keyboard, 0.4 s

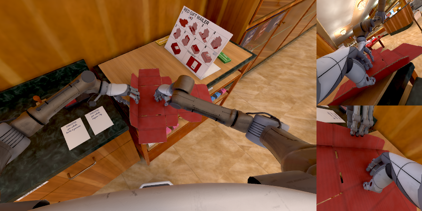R 25 680 482, 1 100 -1, -72 1 69, 35, tips 15 27 134, 26 83 137, 6 75 136, -11 74 131. L -136 630 446, 43 90 4, -90 43 -7, 32, tips 14 -25 134, 25 -73 135, 7 -74 135, -11 -74 131. Base. Head -6 56. Camera 712, 0 83 56, 100 0 0

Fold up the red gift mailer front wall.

R> x2 index -1 -7 -1 middle 0 -1 -1 L> d40 r3 s6 k1 j11 x14 thumb 1 -2 0
